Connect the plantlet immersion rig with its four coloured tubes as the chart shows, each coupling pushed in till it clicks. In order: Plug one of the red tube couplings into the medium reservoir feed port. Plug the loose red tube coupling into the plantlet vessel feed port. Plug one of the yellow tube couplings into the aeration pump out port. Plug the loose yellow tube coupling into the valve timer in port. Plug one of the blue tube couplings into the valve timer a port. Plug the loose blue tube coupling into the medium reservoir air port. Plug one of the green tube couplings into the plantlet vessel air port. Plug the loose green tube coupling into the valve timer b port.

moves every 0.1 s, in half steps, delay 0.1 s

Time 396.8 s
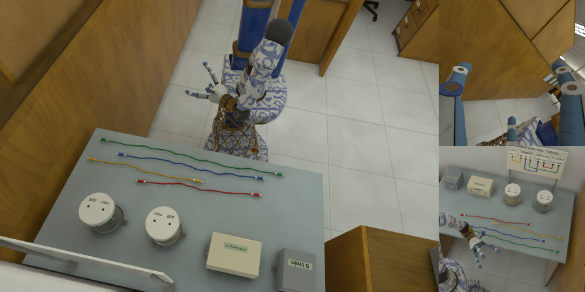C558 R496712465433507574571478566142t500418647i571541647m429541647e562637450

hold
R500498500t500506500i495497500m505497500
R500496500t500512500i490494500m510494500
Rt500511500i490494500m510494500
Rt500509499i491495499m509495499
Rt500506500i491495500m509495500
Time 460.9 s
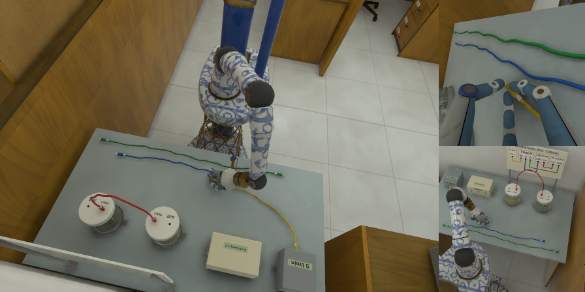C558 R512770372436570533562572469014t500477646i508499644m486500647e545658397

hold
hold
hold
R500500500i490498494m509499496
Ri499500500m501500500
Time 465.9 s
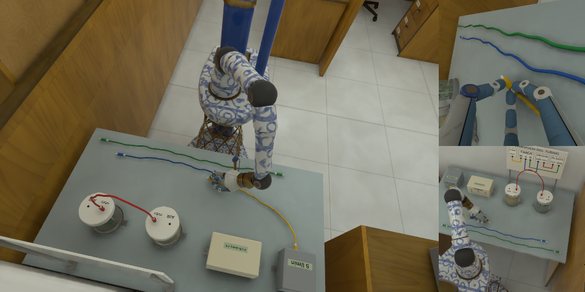C558 R515766369433568529563573473011t500479646i509503647m490504647e547657398

R502480492
hold
R500498500
hold
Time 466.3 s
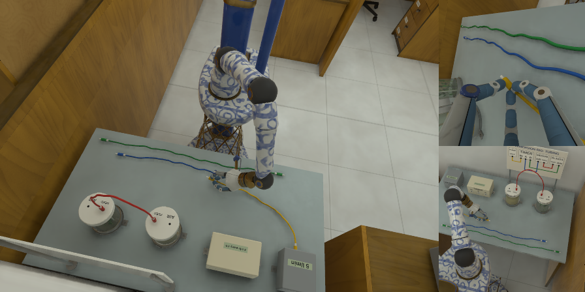C558 R515764368433568529563573473011t500479646i509503647m490504647e547656398

hold
hold
R502500497500496500500
R507500492500490500500
R515500486500482500500
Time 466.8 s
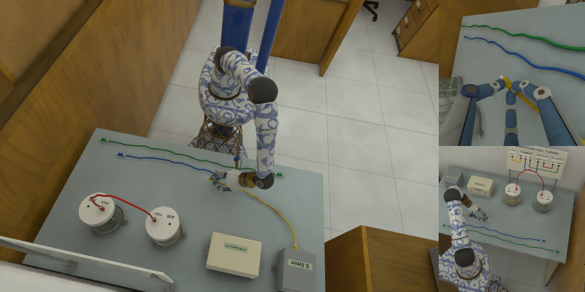C558 R516764367433568528563573474011t500479646i509503647m490504647e547656399

R519498479500474500500
R525498473501466498500
R529498471501462498500
R532498470501460498500
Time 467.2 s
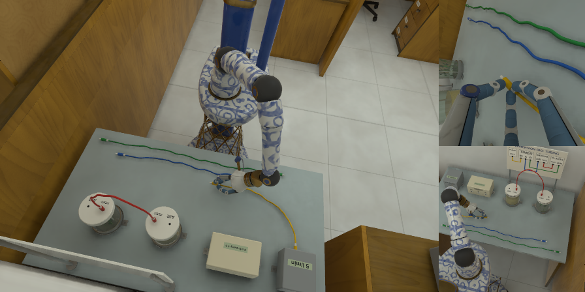C558 R521763361429569511568572490011t500479646i509503647m490504647e552654401

R530498469500462500500
R530498469500460500500
R530498469500460500500
R530496469501460498500
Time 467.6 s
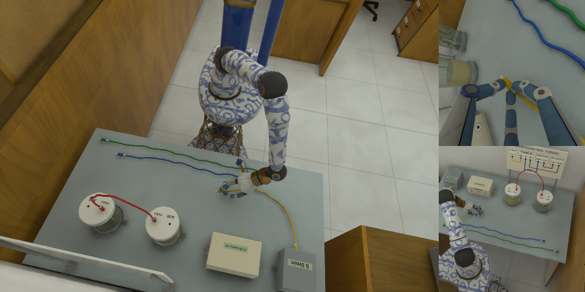C558 R526763355428569494569572508011t500479646i509503647m490504647e555653403

R528498468501460498500
R527498470501460498500
R527498470498460499500e520488517
R527496470498462499500e520488517
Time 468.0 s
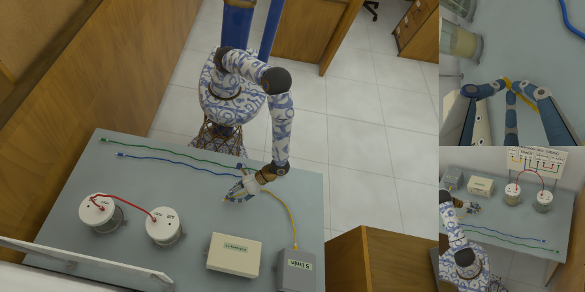C558 R532763348434570474564571528011t500479646i509503647m490504647e558651406

R529498471501462498500
R528498468501460498500
R526498469500460500500
R527498470500460500500
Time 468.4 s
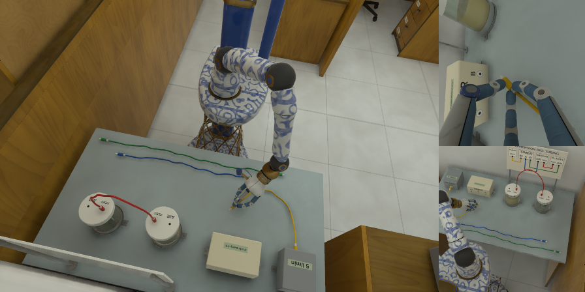C558 R539763340446571455553571547011t500479646i509503647m490504647e562648409

R527498470501460498500
R527496467499460497500
R527496467499460497500
R527498467500460500500
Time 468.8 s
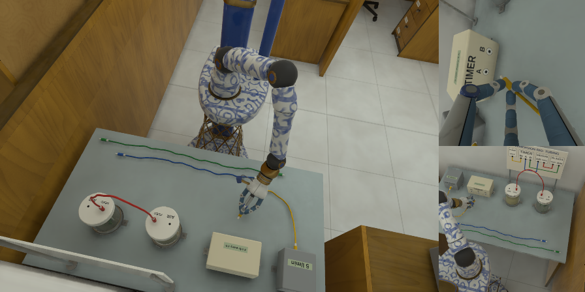C558 R545763333462572442538570561011t500479646i509503647m490504647e563647411

R527498467500460500500
R523502465501462498500
R519506465501466498500
R513512463500474500500e449510468
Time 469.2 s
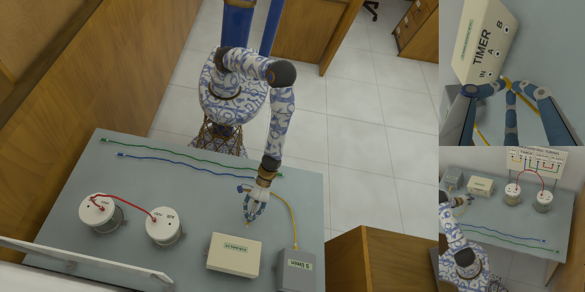C558 R550763327477572435523569569011t500479646i509503647m490504647e561647410

R508514463498482499500e446516466
R502514469498488499500e457518470
R499514478e473516479
R498508487
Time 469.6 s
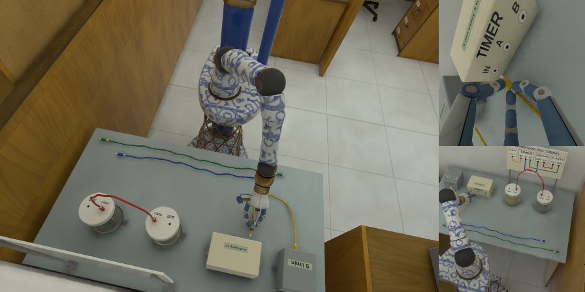C558 R552766320485572432515569571011t500479646i509503647m490504647e553650403

hold
hold
hold
R500498496
R499496490498500499500
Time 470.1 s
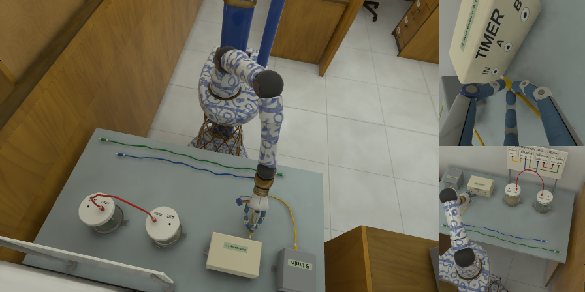C558 R552767319485572432515569571011t500479646i509503647m490504647e551652402

R500494488
R498496487497498501500
R498496487
R497498489
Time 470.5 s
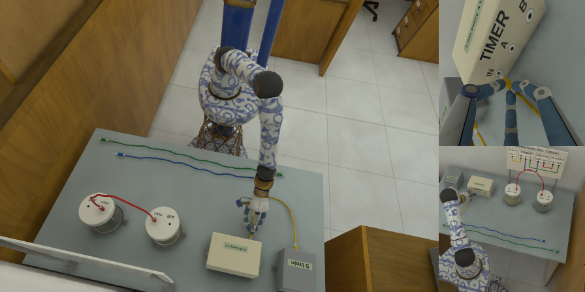C558 R552766316486571431515570570011t500479646i509503647m490504647e551652402

R499500490
R501502491
R500500488
R498498487
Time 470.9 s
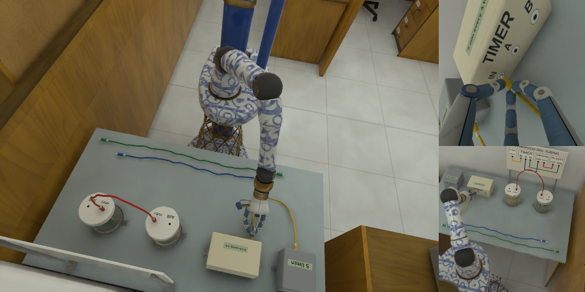C558 R552766314486571431514570570011t500479646i509503647m490504647e551653401

R497494489
R495494488
R495494488
hold
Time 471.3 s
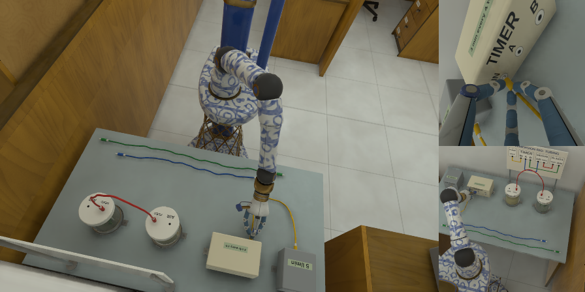C558 R552765312486571431514570570013t500479646i509506647m490506647e551654401

hold
hold
R497502493
R494504494497502501500
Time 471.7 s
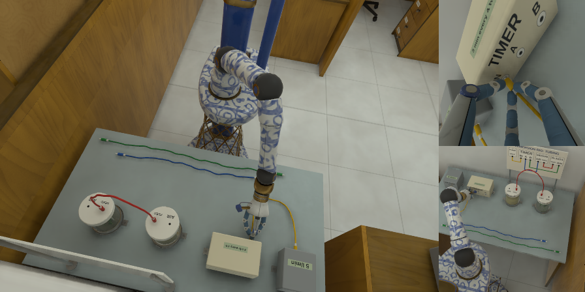C558 R552765312486571431514570570013t500479646i509506647m490506647e551654401

R494504494484502504500
R496504495471500506500
R498504496464500506500e476532478
R498502496464500506500e477538477
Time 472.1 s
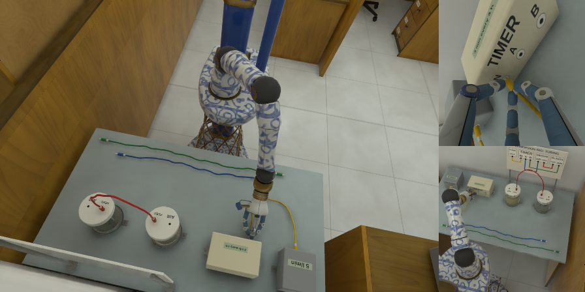C558 R551766312483559421512581558014t500479646i509507647m490507647e548657398

R497500489476500505500e478530482
R495496481e479518488
R492492474495500501500e482510492
R492490470e482508492
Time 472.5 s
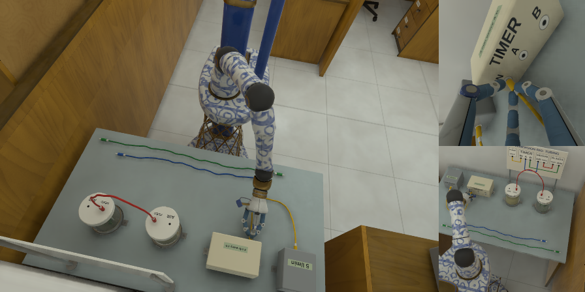C558 R551765311483551416510586550015t500479646i509508647m491509647e545661396

Re485508494
hold
hold
hold
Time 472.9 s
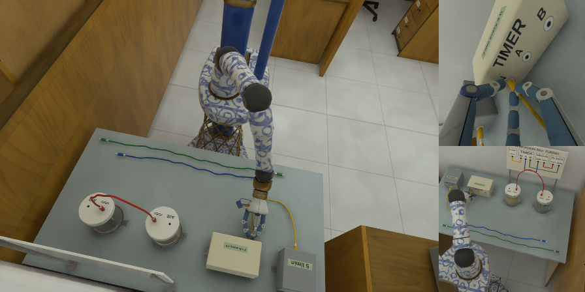C558 R551765310483551416510586550016t500479646i509510647m490510647e543661395

R494500487
R497504493e490510494
R497508501e484510493
R498508503e484510493
R500506504
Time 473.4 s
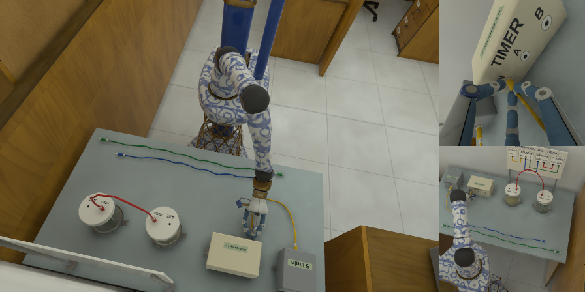C558 R551766311482550415510587549013t500479646i508506647m489507647e541662395

R500504504i491499496m510498496
Ri489499496
Ri487499495
Ri485498494
Ri485498494m511500496
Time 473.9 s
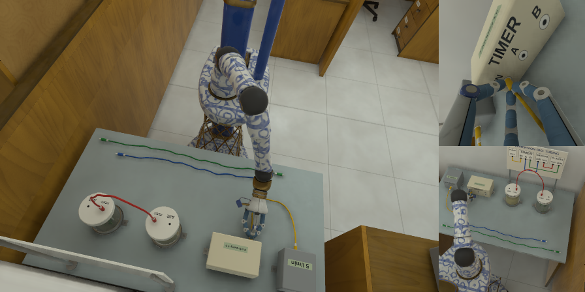C558 R551766311482549415510587548011t500479646i508504647m489504647e540663394

Rt500503500i501503498m495506499
R502498501t500501500i513509499m492508499
R501496503i515510499m492509499
R500486507t500499500i514509500m494505500
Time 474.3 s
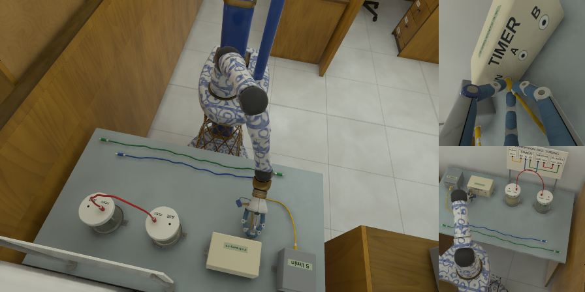C558 R551767311482549415510587548015t500481646i510505646m486507646e540663394

R502476513i504502500m499501500
R503466523502496501500i498499500m501499500
R504460533502492501500i496497501
R502464540502484501500m501499500e472452516
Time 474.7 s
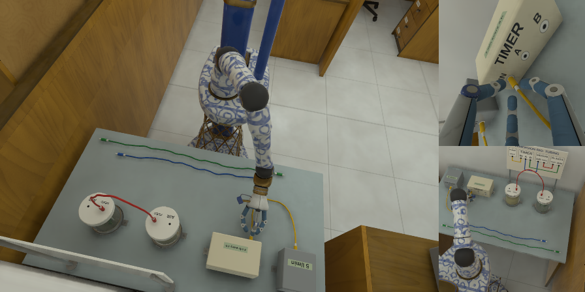C558 R552762314483550415509587549028t500480646i520512646m481512646e540658396

R500474547503476502500e447460511
R499488548505468503500e425472504
R498500550507464504500e411486501
R496506549507462504500e410492502
